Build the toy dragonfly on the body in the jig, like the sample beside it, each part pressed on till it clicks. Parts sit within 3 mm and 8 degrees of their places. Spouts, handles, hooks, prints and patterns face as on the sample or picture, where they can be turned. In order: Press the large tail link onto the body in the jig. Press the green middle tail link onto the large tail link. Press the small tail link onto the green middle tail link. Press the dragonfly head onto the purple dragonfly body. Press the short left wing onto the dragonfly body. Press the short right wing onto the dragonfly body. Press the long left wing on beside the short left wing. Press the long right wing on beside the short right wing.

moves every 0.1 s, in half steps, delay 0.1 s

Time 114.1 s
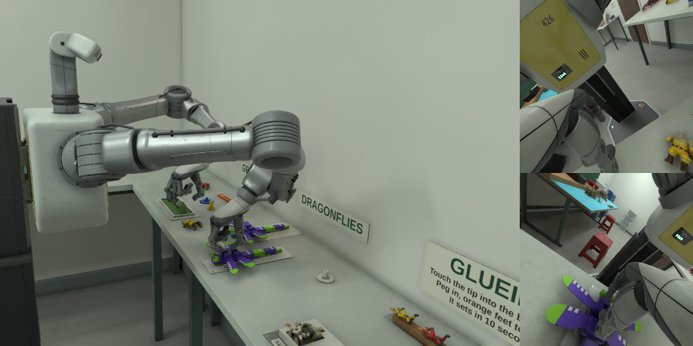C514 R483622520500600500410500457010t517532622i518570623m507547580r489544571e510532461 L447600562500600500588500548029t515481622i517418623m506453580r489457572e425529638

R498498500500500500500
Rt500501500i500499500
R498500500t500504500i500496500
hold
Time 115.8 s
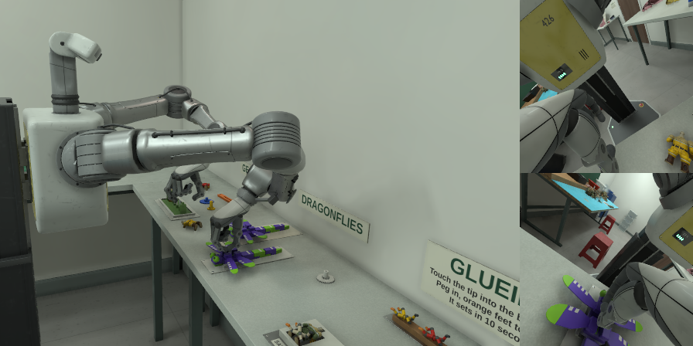C514 R483622520500600500410500457000t519544622i519557624m507547577r489544569e510533461 L447600562500600500588500548029t515481622i517418623m506453580r489457572e425529638

Rm500500497r500501497
R496502501m500501498
R496504499
R498508500t501502499i501497499
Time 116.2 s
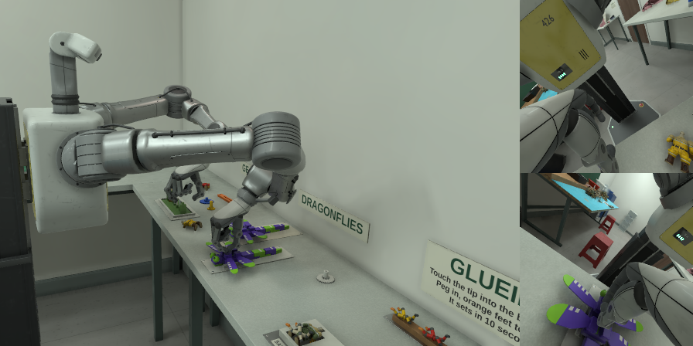C514 R483623520500600500410500457000t519544622i519557624m507547574r489545565e510533462 L447600562500600500588500548029t515481622i517418623m506453580r489457572e425529638

R498512500
R498516502i500498499
R498520500
R500518500t501504499i500498499m500500499
